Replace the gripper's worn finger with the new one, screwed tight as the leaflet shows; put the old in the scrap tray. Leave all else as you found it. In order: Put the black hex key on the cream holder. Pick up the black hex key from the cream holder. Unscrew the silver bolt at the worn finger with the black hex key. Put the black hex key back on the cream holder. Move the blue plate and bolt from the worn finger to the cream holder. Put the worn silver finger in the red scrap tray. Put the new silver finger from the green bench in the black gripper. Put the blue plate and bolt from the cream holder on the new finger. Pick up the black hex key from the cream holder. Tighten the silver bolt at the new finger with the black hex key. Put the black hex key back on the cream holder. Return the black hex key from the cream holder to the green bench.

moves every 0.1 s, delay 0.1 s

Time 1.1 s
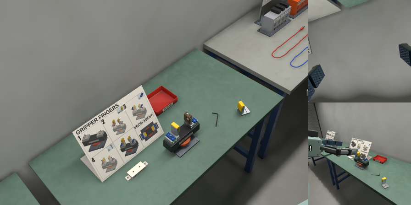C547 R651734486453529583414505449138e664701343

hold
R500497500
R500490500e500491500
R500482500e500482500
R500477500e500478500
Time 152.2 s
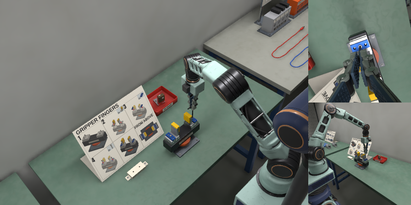C547 R529799523502600502555501417004e551693445

hold
hold
hold
R500500500500511500500
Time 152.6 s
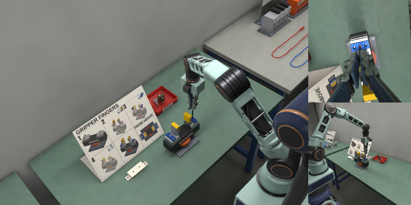C547 R529799523502600502571500429004e552692446

R499500500501522500500
R499501499501525500500
R499500500501523500500
R500500500500515500500
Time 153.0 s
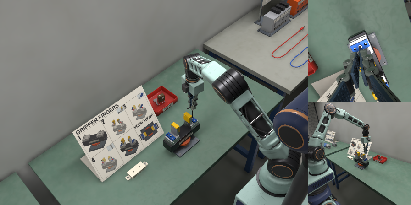C547 R529799523502600502551501414004e550693445

hold
hold
R500500500500489500500
R500497500499479500500
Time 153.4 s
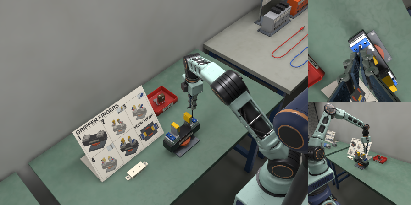C547 R529799523502600502540501408004e549694444

R500478500499485500500
R497459500500494500500
R487454496500497500500
R474462492500497500500
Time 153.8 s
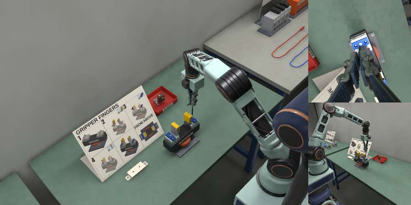C547 R528790523502600502557501418004e554690443

R460477488500496500500
R452490484500495500500
R449501481500494500500
R450508479499494500500
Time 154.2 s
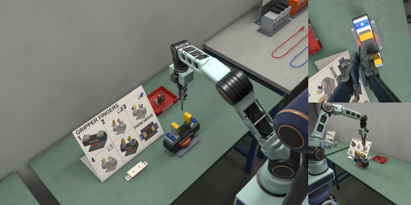C547 R513779518502600503562501422004e552691440

R454515478500494500500
R456520475500494501500e479516491
R459524473500494501500
R462526471500495501500
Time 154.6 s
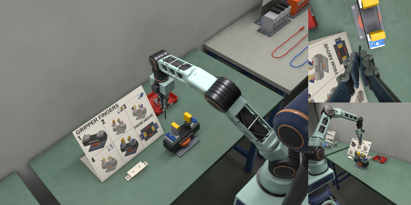C547 R493785508502600502569500428004e543697438

R466529471500495501500
R468531469500495500500
R471531468500495500500
R473531467500495501500
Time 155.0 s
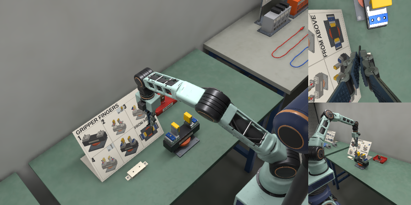C547 R477797495502600502575500433004e535704433

R474532466500495501500
R475532466500495500500
R477533467500496500500
R480531472500497501500
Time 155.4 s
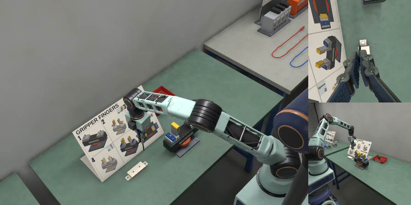C547 R465811480502600502580500439004e529711428

R488527482500498501500
R496520494
R500511499
hold
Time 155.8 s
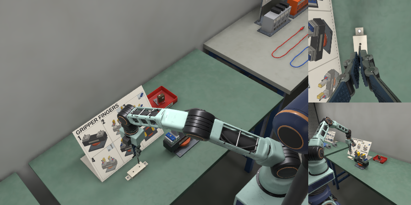C547 R460823472502600503581500442004e524717425

hold
R500499500500499500500
hold
hold
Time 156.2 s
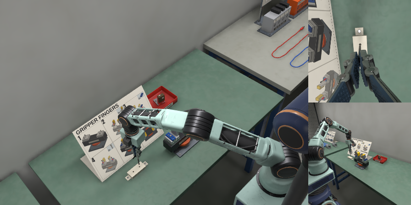C547 R460824472501600503582500442004e524717425

R500505500
R499509500
R499511500
R500509499
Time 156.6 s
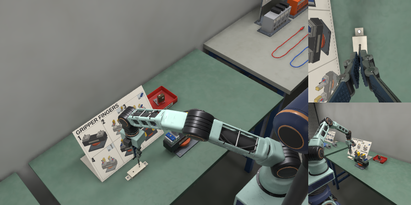C547 R460826472502600503582500442004e524718425

R501506499
R500502500
hold
hold
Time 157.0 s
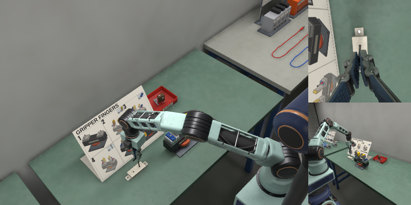C547 R460828472502600503582500443004e523719425

hold
R500501500501500499500
R501503500
R501504499
R500504500
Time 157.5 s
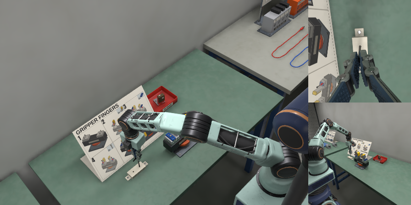C547 R460829472502600504582500442004e523720425

R500504500
R500505500
R500505500
R500504500
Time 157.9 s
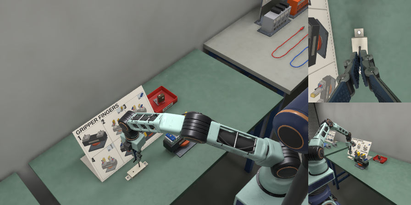C547 R460831472502600504582500442004e522721425

R500503500
hold
R500500500
hold
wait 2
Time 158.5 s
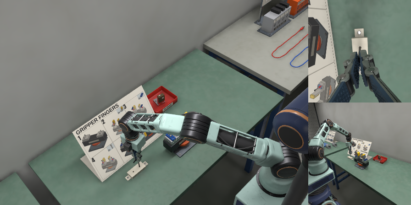C547 R460832472502600504582500442004e522721425

hold
hold
R500500500500500500520
hold
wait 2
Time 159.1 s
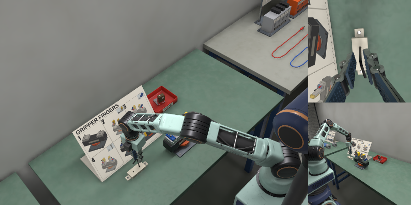C547 R460832472502600504582500442024e522721425

hold
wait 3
R501489500501499501508
R501479500502496502500
R503480498507485507500
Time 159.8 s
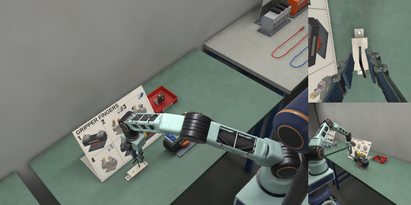C547 R460830472502600504582501443028e523720424

R505490496512473512500
R507494493517467514500
R508495494520466513500
R507497494522467511500
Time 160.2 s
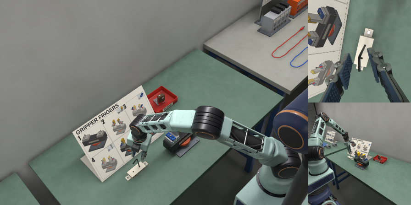C547 R462824471483597518595521475034e532705418

R507499495524468510500
R506501495527470508500
R506504495529472507500
R505509494531474506500
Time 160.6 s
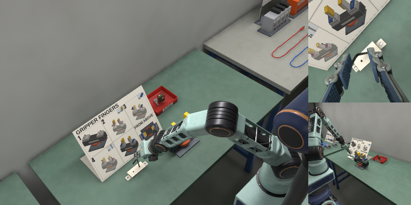C547 R465824468456582536588534532034e540697412

R505512496532476505500
R505517495533479503500
R505520496531483503500
R505519497526488502500
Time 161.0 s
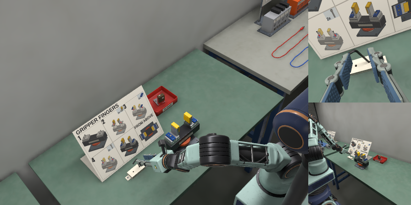C547 R468829465435558549567514573034e532713390

R504513500517493502500
R502507500509496501500
hold
hold
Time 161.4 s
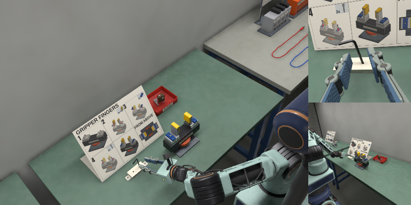C547 R469835464427542553556493583034e527735375

hold
R492504504500500500484
R485507508
R484509509
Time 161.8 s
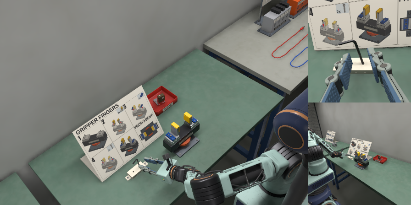C547 R468836465426542553556493583033e527736375

R488507508
R494503505
R498501501
hold
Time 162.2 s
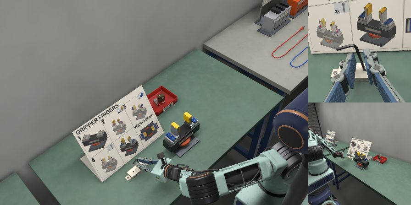C547 R463838468427542553556492583018e524739379

R500500500500500500482
R500500500
hold
hold
hold
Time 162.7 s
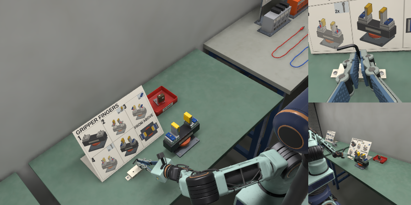C547 R463838468427542553556492583005e524739379

hold
hold
hold
R500491499
R502481500499500499500
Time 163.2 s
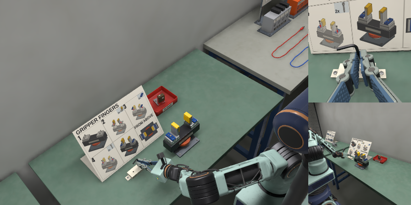C547 R463838468427542553556492583005e524739379

R512473502496503496500
R524469506492507492500
R535467509488511489500e531430519
R542468512486514487500
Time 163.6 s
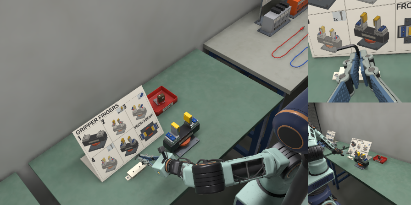C547 R468828469432549554559494580005e529722382

R546472513485517486500
R547475515484520487500
R548477516483522488500
R548480517483522490500
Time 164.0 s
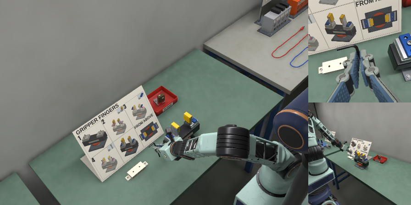C547 R487815475457572554576498565005e547695393

R549483519483523492500
R551486521482524494500
R551490521482523497500
R551493522481522498500
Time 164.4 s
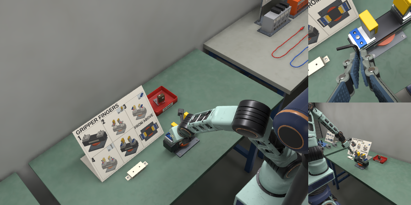C547 R508808483482589542593501536005e559684404

R549497523479520499500e512493541
R544500526478519500500e502500542
R537503527478517501500e491507545
R533506529478514502500e484515549
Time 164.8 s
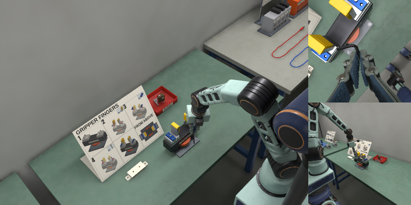C547 R530806493493598517600506505005e565680422

R531509532477513502500
R530512536475512502500
R530516540475510501500
R529520542478507500500
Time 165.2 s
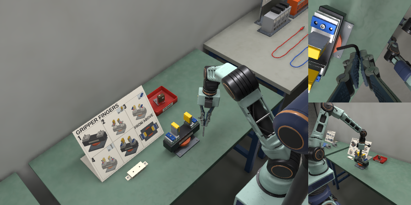C547 R544810507491598483598506483005e556691448

R527522541484504500500
R525525541492502500500
R522527542498501500500
R520528542500501500500e512541536
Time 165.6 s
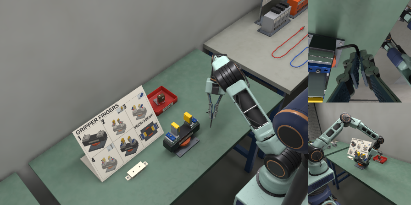C547 R555820525490591459597500476005e557713478

R519531542e514543534
R518533541e518543530
R516536536e520544527
R511539527e517541520
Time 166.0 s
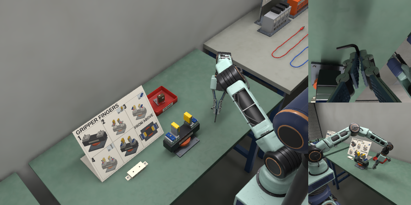C547 R564833543490590457597499475005e564733494

R506538517e512533513
R502530507e504521506
R500519502e499511501
R499507500
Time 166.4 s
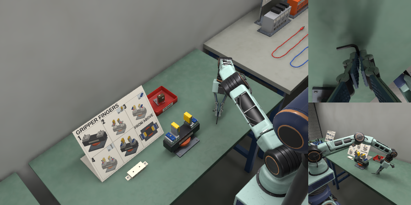C547 R567848551489590458597500475005e570748501

hold
hold
R500500501
hold
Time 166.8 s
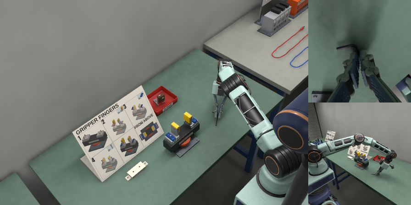C547 R567850551489591459597500475005e569749500

hold
R500501500
R500503500
R500504500
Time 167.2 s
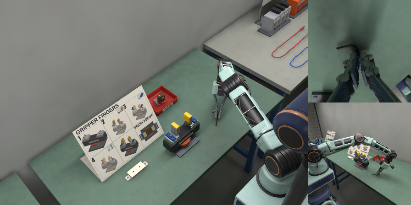C547 R567851551489591459597500475005e569749501

R500505501
R500505501
R500500500
hold
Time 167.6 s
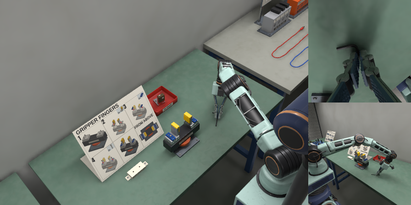C547 R567852551489590459597500475005e570751501

hold
hold
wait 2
R500500500500500500514
hold
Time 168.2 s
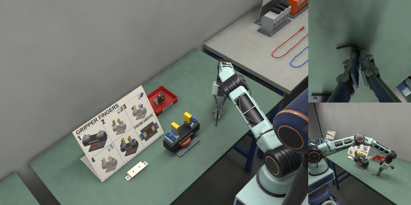C547 R567852551489591459597500475005e570750501

R500499500
hold
hold
hold
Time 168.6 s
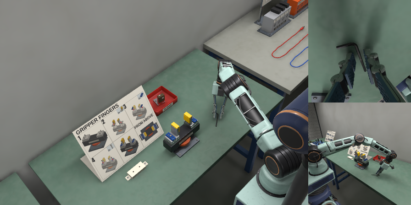C547 R567851551489591459597500475020e570750501

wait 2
R500490500
R500478500501499500540
R500465501505498501540
R500458500509497502540
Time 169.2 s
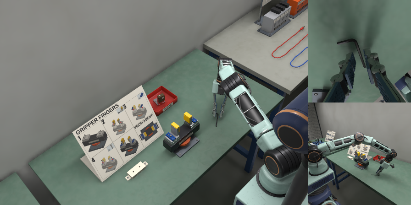C547 R567847551490591459597500475020e569746500

R500453501514495503540
R500451501518493504540e489436465
R500450501520493504538e492438459
R500452501520493502500
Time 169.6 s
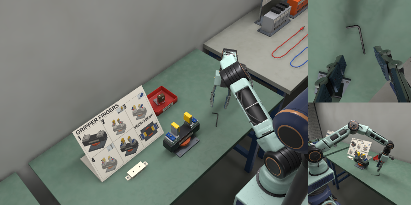C547 R567827551487597478598510483067e565721488

R500455501518493501500
R500459501516494501500
R500469501512495501500
R500479501509497500500
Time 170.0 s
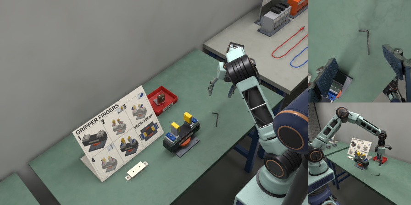C547 R567807552485599505599516497090e566699471

R500490500
R499497500501499500500
hold
hold
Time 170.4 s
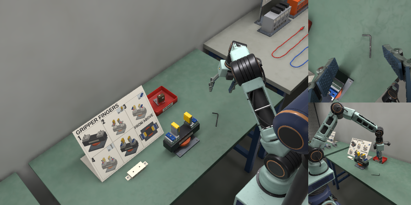C547 R567801552484598513599516501090e568694465

hold
hold
hold
hold
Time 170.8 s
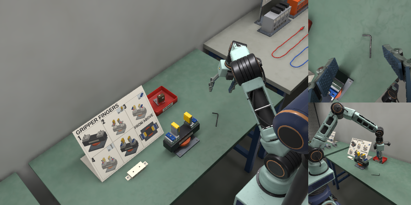C547 R567801552484598513599516502090e568694465

hold
hold
hold
hold
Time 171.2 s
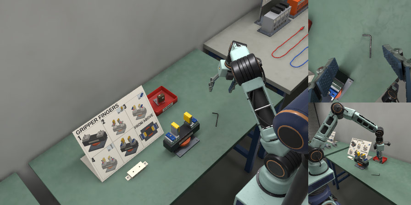C547 R567801552484598512599516502090e568694465

done
